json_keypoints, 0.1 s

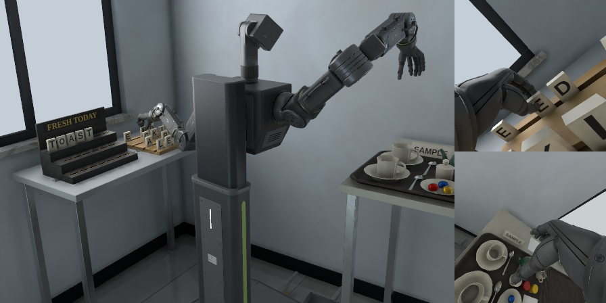R 361 -438 420, 0 0 -100, 100 0 0, 81, tips 13 -10 103, 18 89 104, 3 90 105, -11 90 102, -24 88 86. L 158 846 48, -7 46 -88, 13 -87 -47, 14, tips 12 -25 105, 20 -51 106, 5 -52 106, -9 -34 55, -18 -33 50. Base. Camera -1222 -1163 713, 67 67 -32, 70 -71 -3
{"right": {"points": [360.9, -438.2, 539.6, 310.4, -438.1, 419.6, 411.0, -438.1, 419.5], "thumb": [12.5, -10.4, 103.3], "index": [17.7, 89.0, 104.3], "middle": [3.3, 89.6, 105.3], "ring": [-10.5, 89.9, 102.2], "little": [-23.7, 87.8, 85.8]}, "left": {"points": [166.8, 791.2, 153.8, 160.3, 831.8, 39.9, 155.7, 861.1, 55.5], "thumb": [12.2, -24.9, 104.8], "index": [19.6, -50.5, 105.9], "middle": [5.3, -51.6, 105.7], "ring": [-8.6, -33.9, 55.2], "little": [-18.1, -32.5, 49.9]}, "base": [0.0, 0.0, 0.000]}

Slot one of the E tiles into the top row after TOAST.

{"right": {"points": [361.1, -438.2, 539.5, 310.5, -438.0, 419.6, 411.1, -438.0, 419.4]}, "left": {"points": [166.6, 790.8, 143.3, 159.2, 837.4, 32.5, 156.5, 854.9, 41.8], "thumb": [12.2, -30.9, 104.8], "index": [19.6, -43.5, 105.9], "middle": [5.3, -45.6, 105.7], "ring": [-8.7, -33.9, 54.5], "little": [-17.8, -32.5, 50.1]}, "base": [0.1, -0.1, 0.000]}
